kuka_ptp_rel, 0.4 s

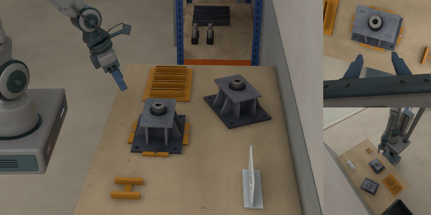R joints -56 -9 -37 146 -17 20 17, 375 87 216, 34 10 -93, 27 -96 0, 60. Torso joints 584. Base. Camera 564 -1231 935, -5 85 -53, 100 3 -4

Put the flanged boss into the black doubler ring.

PTP_REL {A1 0.45, A2 -0.56, A3 0.49, A4 0.28, A5 -0.55, A6 0.24, A7 0.49}
